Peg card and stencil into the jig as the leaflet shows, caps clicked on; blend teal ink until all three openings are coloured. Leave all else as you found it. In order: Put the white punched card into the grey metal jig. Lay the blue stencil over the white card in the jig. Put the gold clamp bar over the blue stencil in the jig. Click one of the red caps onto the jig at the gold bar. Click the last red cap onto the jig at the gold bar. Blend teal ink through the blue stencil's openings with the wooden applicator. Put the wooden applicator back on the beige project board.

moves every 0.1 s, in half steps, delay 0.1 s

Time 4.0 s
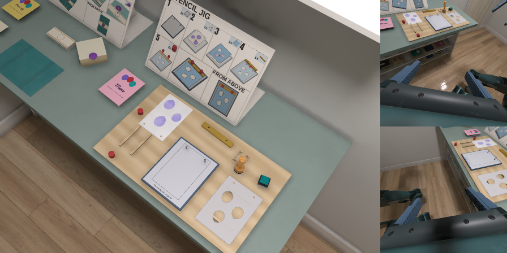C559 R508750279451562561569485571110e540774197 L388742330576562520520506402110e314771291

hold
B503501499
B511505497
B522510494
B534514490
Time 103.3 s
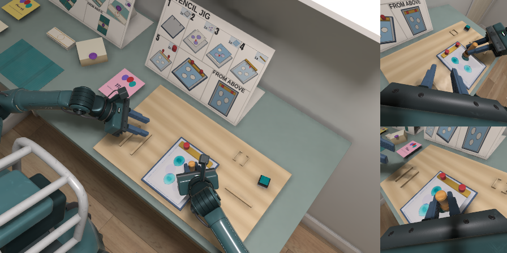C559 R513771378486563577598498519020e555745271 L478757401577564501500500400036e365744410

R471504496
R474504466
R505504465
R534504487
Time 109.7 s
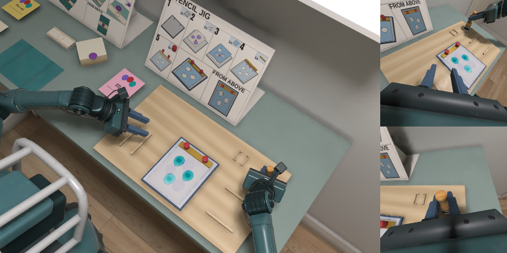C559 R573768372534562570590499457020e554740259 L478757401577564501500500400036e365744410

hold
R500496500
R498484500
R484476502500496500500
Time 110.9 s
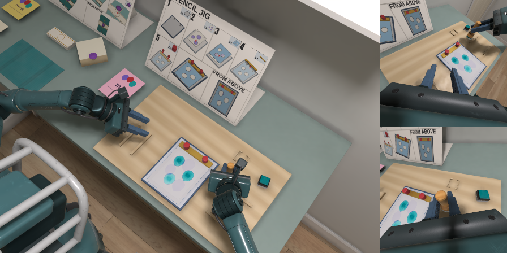C559 R537766374512563577599498486020e555741261 L478757402577564501500500400036e365744410

R397504502498474502500e504506528
R397504504500474500500e504508536
R397504504500474500500e503510544
R397506502500474500500
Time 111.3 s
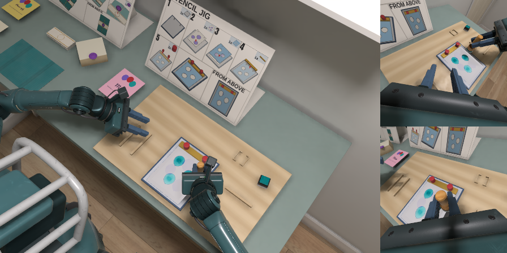C559 R515767374497563577600499505020e555743269 L478757402577564501500500400036e365744410

R403506501500474500500
R433510500500482500500
R465516499500490500500
R486520500
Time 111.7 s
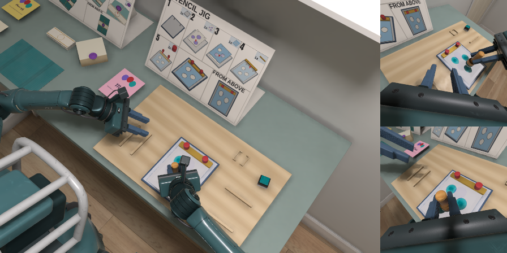C559 R500769375486564576598498519020e555747277 L478757402577564501500500400036e365744410

R494520503
R488514514
R477506520
R471504494
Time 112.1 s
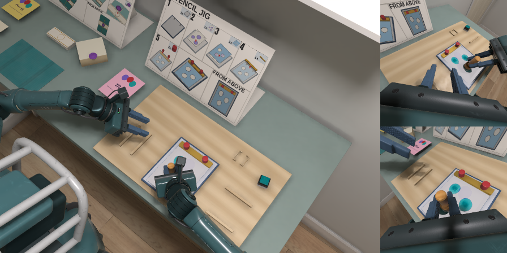C559 R496772377486563576598498519020e554749281 L478757401577564501500500400036e365744410

R476504465
R507504467
R537504490
R532504521
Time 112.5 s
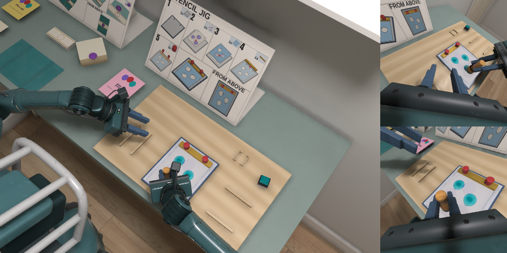C559 R497772372486563576598499520020e555749276 L478757401577564501500500400036e365744410

R513504543
R503504534e499504531
R502504514e500496512
hold
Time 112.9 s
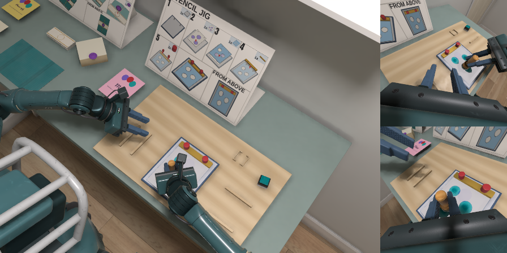C559 R498772378486563576598498520020e554749280 L478757401577564501500500400036e365744410

hold
R480504489
R462504474
R480504463
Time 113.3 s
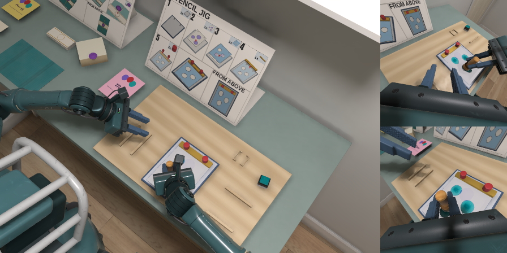C559 R494772376486563577598498519020e554750281 L478757402577564501500500400036e365744410

R513504466
R534504497
R533504531
R504504536
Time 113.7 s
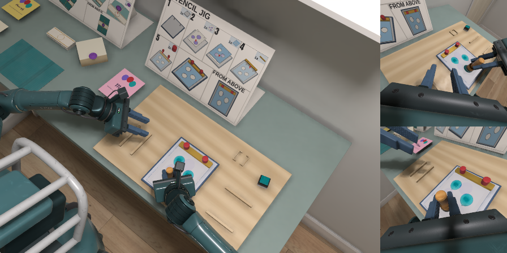C559 R499772375486563576598499520020e555748277 L478757401577564501500500400036e365744410

R470504517
R469504483
R488504459
R520504475
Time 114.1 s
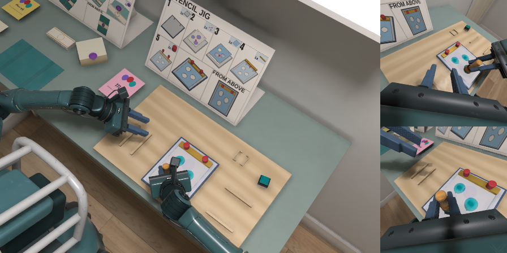C559 R494772373486563577598498519020e554750279 L478757402577564501500500400036e365744410

R539504506e506478473
R525504531e502490512
R496504537
R471504509
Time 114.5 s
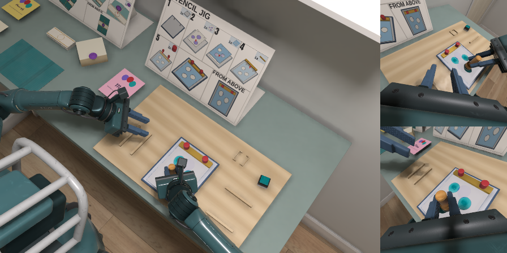C559 R498772377486563576598498520020e555749280 L478757401577564501500500400036e365744410

R466504475
R494504462
R529504475
R536504511
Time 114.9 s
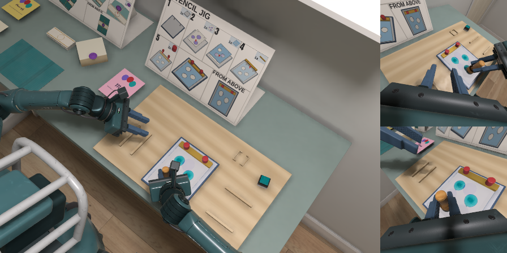C559 R496772372486563576598498520020e555748276 L478757401577564501500500400036e365744410

R522504539
R490504530
R464504502
R471504472
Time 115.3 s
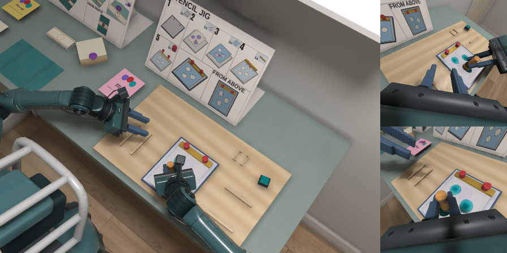C559 R495772376486563576598498519020e554750282 L478757402577564501500500400036e365744410

R498504460
R524504484
R535504517e504484487
R528504522
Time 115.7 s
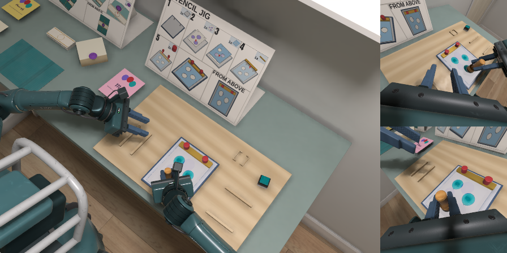C559 R498772374486563576598499520020e555748276 L478757401577564501500500400036e365744410

hold
R504504501500502500500
hold
hold
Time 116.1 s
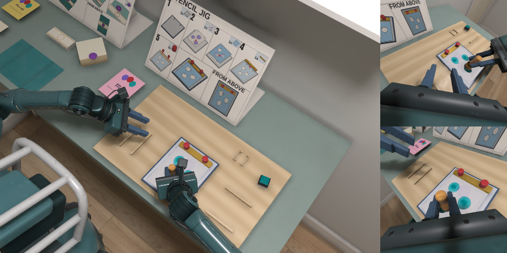C559 R499772375486563576598499519020e555748276 L478757401577564501500500400036e365744410

R502494502
R504482501
R516476500500504500500
R536480498500508500500
R567486500500516500500
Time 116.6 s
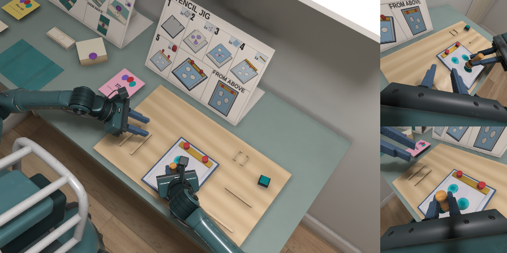C559 R501768375488563576599499517020e555745275 L478757402577564501500500400036e365744410

R591492500500524500500
R601498499500526500500
R603498498500526500500
R603496496500526500500
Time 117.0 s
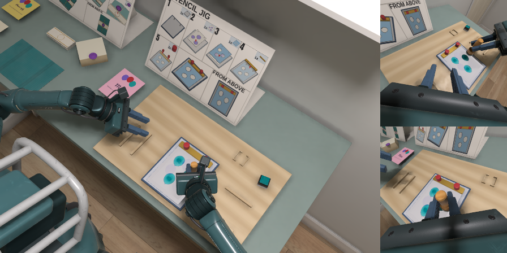C559 R521766374500563577600499500020e555742265 L478757402577564501500500400036e365744410

R603496496500526500500
R603496496500526500500
R605496498500526498500e499486480
R603496496500526498500
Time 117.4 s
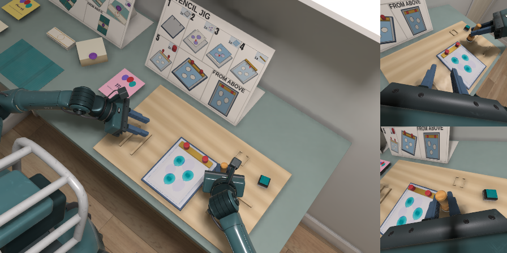C559 R543765373515563576598499481020e554740260 L478757402577564501500500400036e365744410

R603496496500526500500
R603496496500526500500
R598498495502524500500
R566506496502518498500
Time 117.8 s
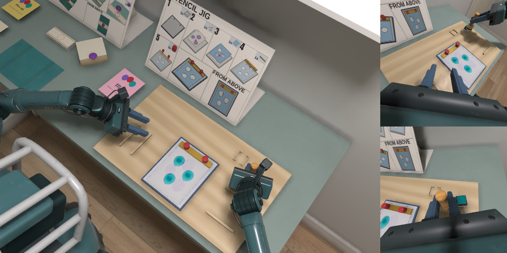C559 R566764373529563572593500463020e554739259 L478757402577564501500500400036e365744410

R534514499500510498500
R510522500
R502524500
R500516500
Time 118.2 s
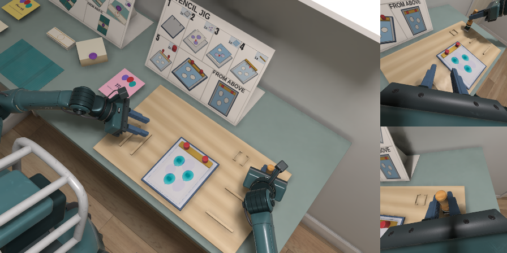C559 R573768372534563570590499457020e554740259 L478757402577564501500500400036e365744410

hold
hold
hold
hold
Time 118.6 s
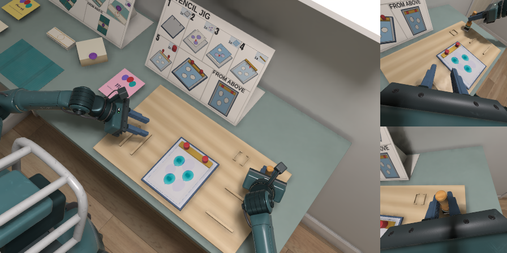C559 R573768372534562570590499457020e554740259 L478757401577564501500500400036e365744410

hold
hold
R500496500
R500482500
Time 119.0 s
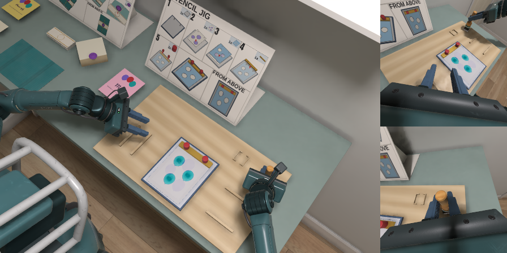C559 R573768372534562570590499457020e554740259 L478757401577564501500500400036e365744410

R500468502
R490464504500498500500
R457474513500490500500
R422484522500478500500
